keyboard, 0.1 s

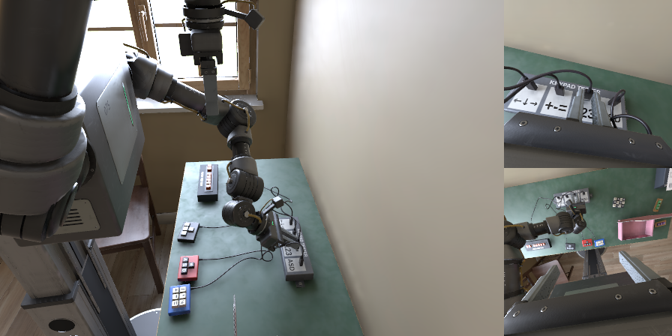R -78 225 553, 0 100 0, 16 0 -99, 110. L 128 713 618, 78 62 6, 8 0 -100, 15. Camera 1597, 0 58 81, 100 0 0

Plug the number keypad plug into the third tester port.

L> f2 w1 x15
